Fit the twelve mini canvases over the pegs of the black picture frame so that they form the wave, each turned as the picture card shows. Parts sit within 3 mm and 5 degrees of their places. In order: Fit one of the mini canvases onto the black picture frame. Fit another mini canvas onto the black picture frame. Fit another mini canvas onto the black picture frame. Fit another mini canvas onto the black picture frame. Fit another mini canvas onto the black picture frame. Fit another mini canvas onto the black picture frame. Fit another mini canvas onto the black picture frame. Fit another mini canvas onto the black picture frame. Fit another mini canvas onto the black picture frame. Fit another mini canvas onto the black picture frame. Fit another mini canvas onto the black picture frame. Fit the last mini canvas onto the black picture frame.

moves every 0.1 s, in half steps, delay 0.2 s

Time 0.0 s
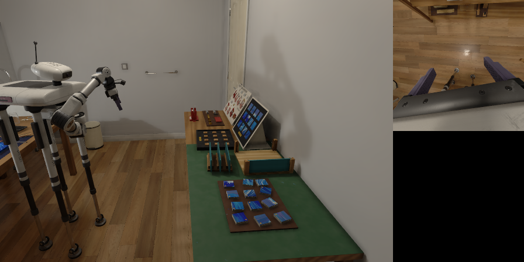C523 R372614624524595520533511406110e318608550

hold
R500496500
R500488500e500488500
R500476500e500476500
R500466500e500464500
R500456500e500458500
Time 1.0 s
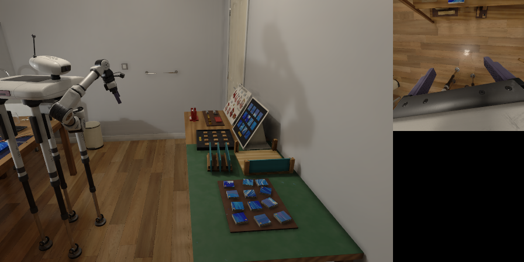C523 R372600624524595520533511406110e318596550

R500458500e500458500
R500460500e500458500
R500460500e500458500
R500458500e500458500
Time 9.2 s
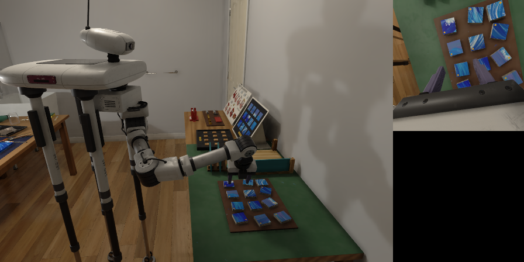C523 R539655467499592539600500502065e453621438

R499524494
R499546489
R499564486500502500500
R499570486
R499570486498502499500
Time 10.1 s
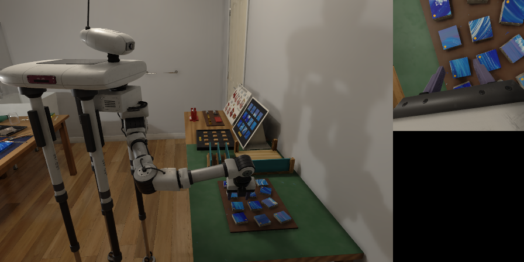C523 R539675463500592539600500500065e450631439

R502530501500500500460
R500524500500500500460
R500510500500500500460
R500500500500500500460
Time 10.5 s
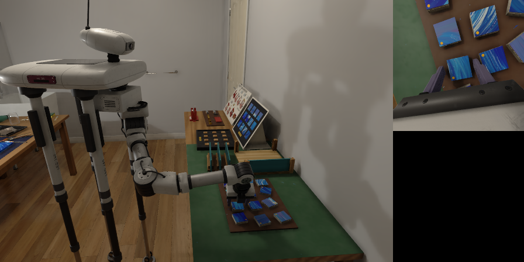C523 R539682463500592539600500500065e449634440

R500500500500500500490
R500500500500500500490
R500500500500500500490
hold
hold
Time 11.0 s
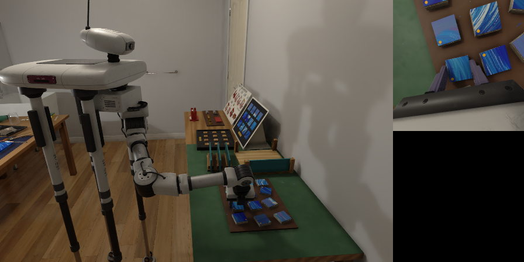C523 R539683463500592539600500500049e449634440

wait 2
R500474500
R499444502500504500500
R501412508500512500500
R500394518500520500500
R499386533500524500500
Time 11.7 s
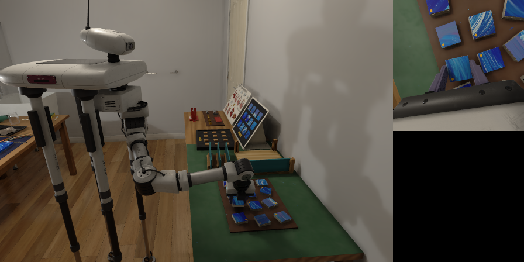C523 R539672463502592539600500496049e449629439

R497392547502528501500
R495412571502530501500
R493436596501528498500
R493460611501528498500e513492503
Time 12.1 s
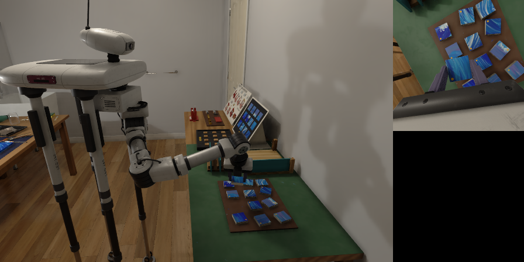C523 R539652471508592538598500479049e448621437

R493476619502530501500
R493488621502530501500
R493496621501528498500
R493500621501528498500
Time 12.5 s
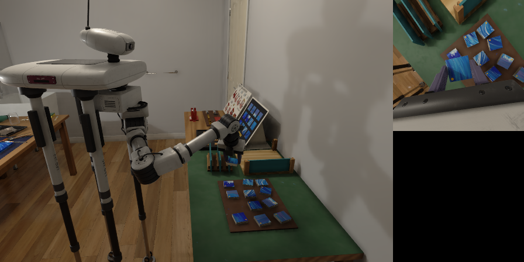C523 R537643499517592534590500455049e452617438

R491500620503530500500
R491500620502530501500
R491500620500530500500
R490500622501530498500e583474548
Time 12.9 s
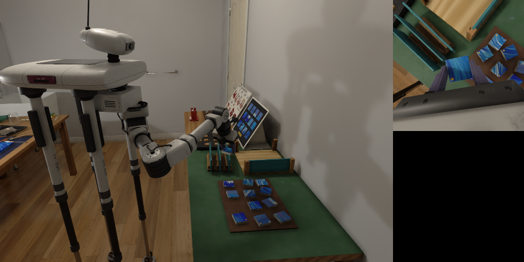C523 R535643525524592530578500437049e463612442

R491500620501528498500e588478560
R491500620502528501500
R491500620502530501500
R491500620501530498500
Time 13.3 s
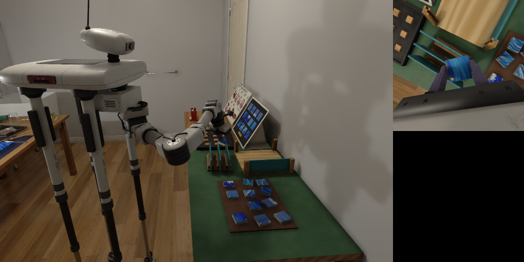C523 R533643551530592524563500422049e482605455

R491500620501530498500
R490502619501530498500
R490506619500530500500
R491516617502528501500
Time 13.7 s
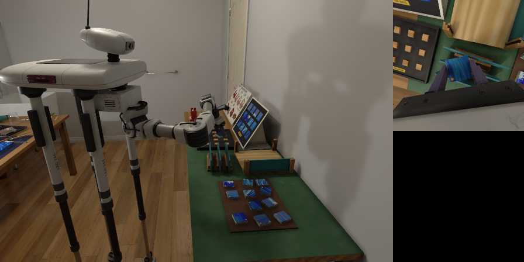C523 R531644574535592518546500411049e496599472

R491532614503528500500e545506631
R490550606501530498500e534520625
R492566595501530498500
R494580576500528500500
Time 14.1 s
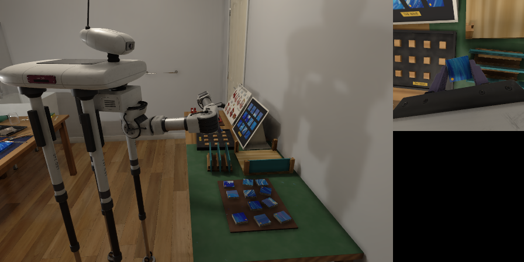C523 R529651602538592509523500403049e510598507

R495588556500524500500
R499572533501518498500
R500546516503512500500
R499522504
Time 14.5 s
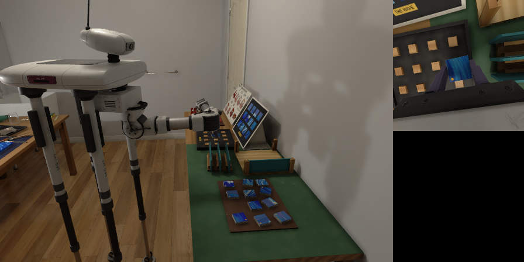C523 R528666614539592502506499400049e512604522

hold
hold
hold
R512510505
R521524509500502500500
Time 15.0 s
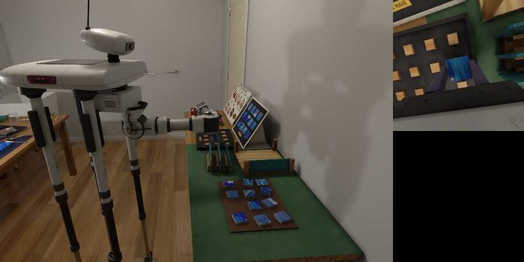C523 R528670615539592501502500400049e512608525

R515530507
R506530502
R501524498
R500520500
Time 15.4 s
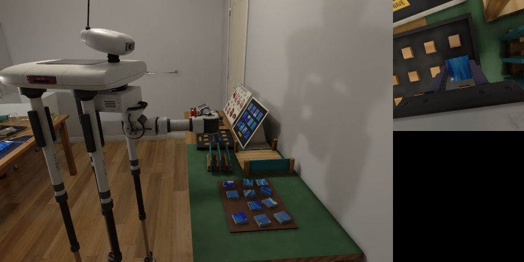C523 R531675617539592501502500400049e512611527

R500518500
R500516500
R500510500
hold
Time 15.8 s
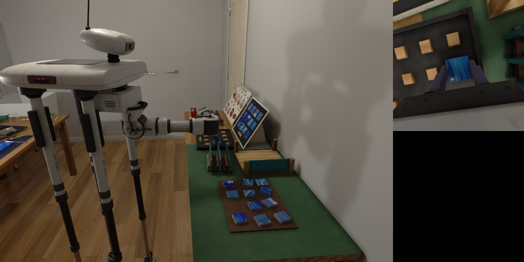C523 R531679616539592501502500400049e512613527

hold
R500502500500500500510
R500502500500500500508
hold
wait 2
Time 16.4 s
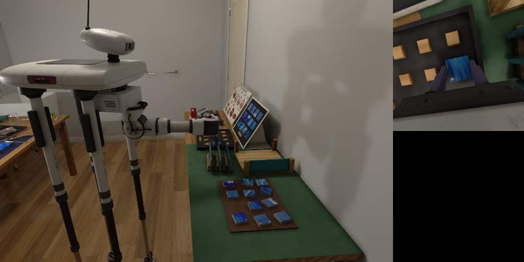C523 R531680616539592501502500400049e512613527

hold
R500486500
R500462500500498500500
R500430497500488500500
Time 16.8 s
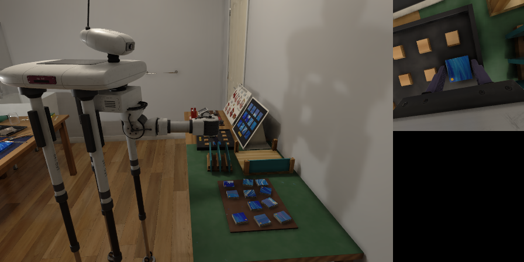C523 R531679616539592501502500400057e512612527

R501404493500470500500
R500396474500456500508
R496408445499450502500
R497432417499448502500
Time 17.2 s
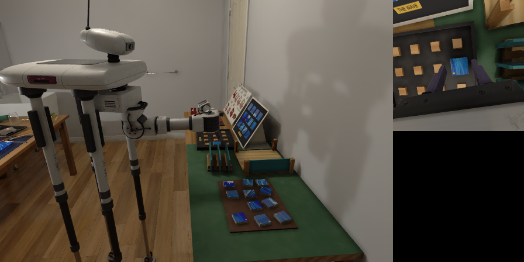C523 R531661614538592509521500402057e512603519

R496458395499450502500
R495480384499452502500
R493494380500456500500
R494500378500458500500
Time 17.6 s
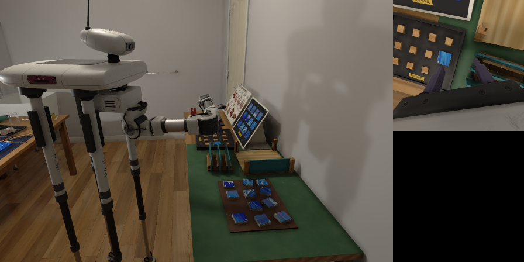C523 R530650593532592521556500417065e506599491

R494504378499460502500e424530375
R496504380499462502500e417532387
R497504378499464502500e413534402
R499502377499466502500
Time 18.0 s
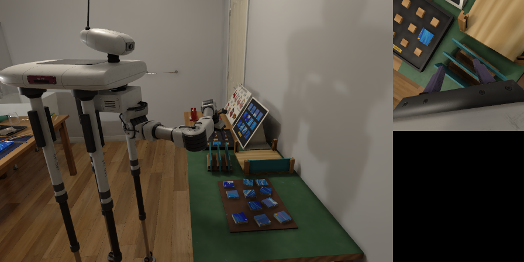C523 R528650567524592530578500437065e490605463

R500504378499466502500
R502504379497468500500
R504502379498470499500
R506502377500470500500
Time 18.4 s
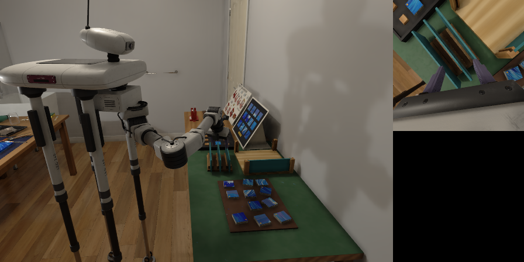C523 R528651541516592535591500459065e470611446

R507502379499470502500
R510506378499472502500e444524477
R512512380500474500500
R515524382500474500500
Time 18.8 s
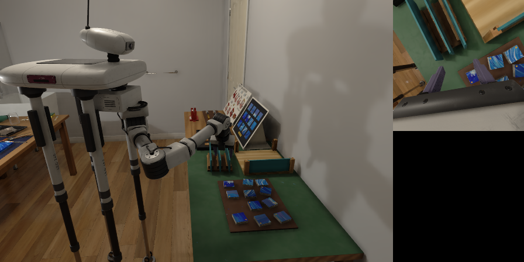C523 R530651517509592537597500477065e458614440

R516538386500476500500
R519556402500478500500
R521574421497478500500
R519574446497482500500
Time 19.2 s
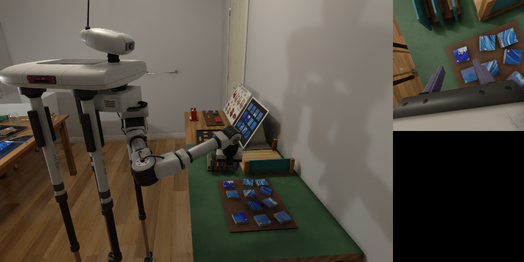C523 R533658492502592540600500495065e450620437

R515556473498488499500
R508532491498494499500
R504512498
hold
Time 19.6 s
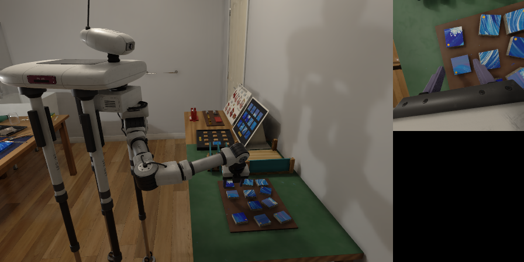C523 R536671483498592539600500507065e450625438

R500500500
hold
R500514503
R501540508
R501556508
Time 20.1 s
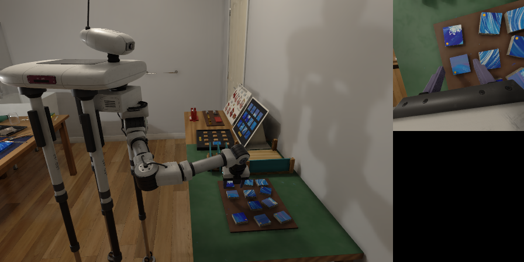C523 R536672482498592539600500507065e451626439

R502550504
R502532501500500500460
R500516500500500500460
R500506500500500500460
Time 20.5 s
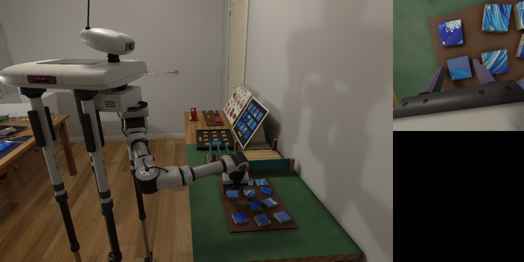C523 R536681484498592539600500507065e451630440

hold
R500500500500500500460
R500500500500500500490
R500500500500500500490
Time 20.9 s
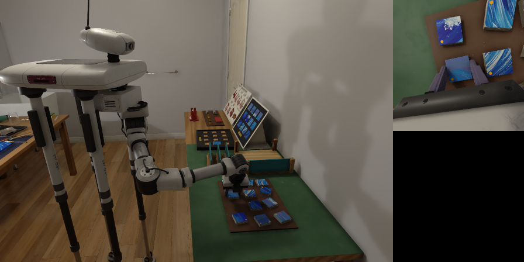C523 R536684484497592539600500507049e451631440

R500500500500500500490
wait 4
R500474500
R500446503500504500500
R498416512500522500500
R495400527503538500500
R497408557503548500500
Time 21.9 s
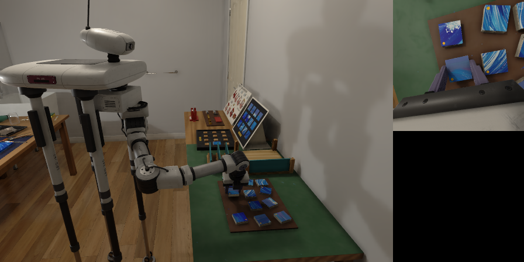C523 R536676484499592539600500504049e450627439

R500430588503552500500e503478497
R501452608503552500500
R504468615503548500500
R505478619503546500500
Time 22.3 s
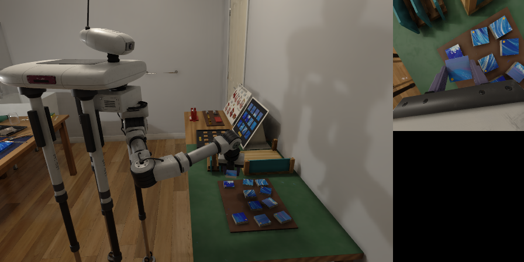C523 R536659496511592538596500473049e449621437

R506486622501544498500
R506488622501542498500e574478530
R505488619504540498500e582478542
R507488620503538500500e593474557
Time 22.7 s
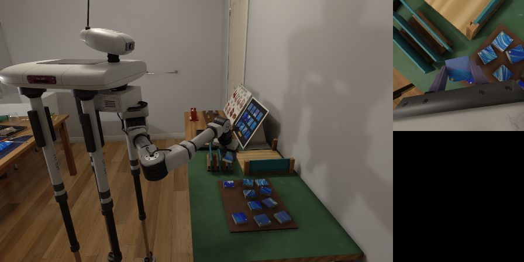C523 R537653524525591531579499438049e464614443

R507488620501536498500
R508490619501534498500
R510490620500532500500
R511488618500532500500
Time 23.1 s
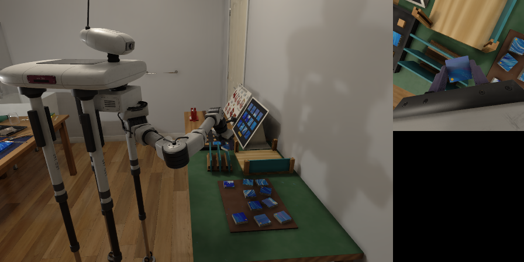C523 R538651547533591525561500421049e479609453

R511488618500530500500
R513490620502528501500
R514492621502528501500
R514504618500526500500
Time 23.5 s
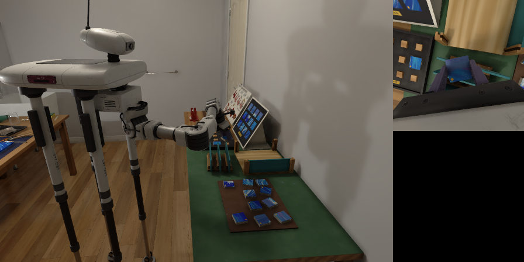C523 R541649576538591516539500408049e503602483

R514518615500526500500
R516542606500526500500e527522624
R515564595502524501500
R512584573502522501500
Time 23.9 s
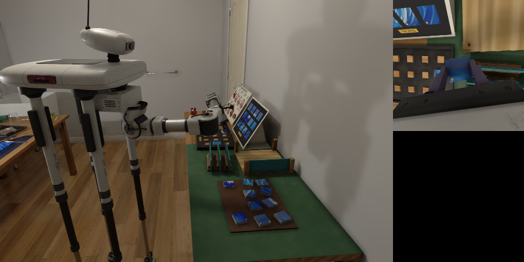C523 R544650598539592508522500402049e510600504

R509592549500518500500
R507576526500514500500
R504548511502508501500
R503522503
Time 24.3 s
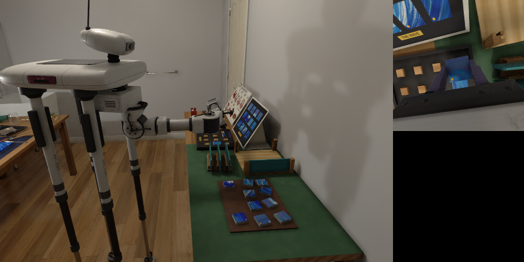C523 R546666615539592502505499400049e512609525

R500508500
R500502500500500500500
hold
R500502500
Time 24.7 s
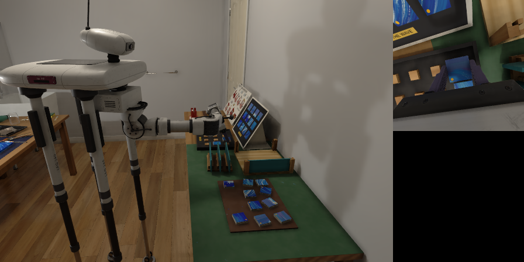C523 R547673617539592501502500400049e512612527

R503516500
R506530499
R506530499
R503522500
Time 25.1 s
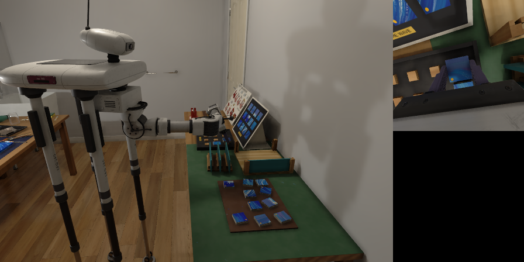C523 R547676617539592501502500400049e512614528

R500518500
R499516502
R500510500
hold
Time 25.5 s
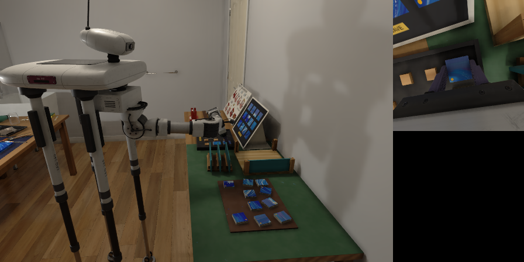C523 R548681617539592501502500400049e512616528

hold
R500502500500500500510
R500502500500500500508
hold
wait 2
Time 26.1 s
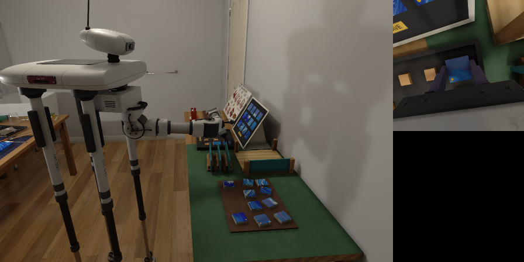C523 R548681617539592501502500400059e512616528

hold
R501490498
R501464498
R502432491501496498500
R502404478501490496500
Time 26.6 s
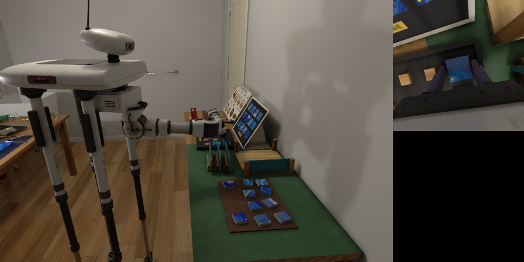C523 R548679616539592500502500400057e512614528

R507398454499486494506
R510412428499484494500
R512438404501482493500
R514462389501480493500
